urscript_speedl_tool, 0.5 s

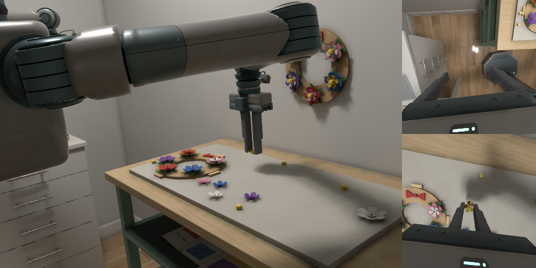R 125 314 1060, 1 100 0, 61 -1 -79, 27. L -522 127 1357, 0 100 0, 67 0 -74, 128. Base. Camera 401, -2 23 97, 100 9 0

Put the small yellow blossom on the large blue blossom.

speedl(in_tool([-0.170, -0.153, 0.002, 0.00, 0.00, 0.00]), a=5) # right
rq_move(204) # right
speedl(in_tool([0.000, -0.001, 0.000, 0.00, 0.00, 0.00]), a=5) # left
rq_move(0) # left
set_base([0.000, 0.000, 0.000])
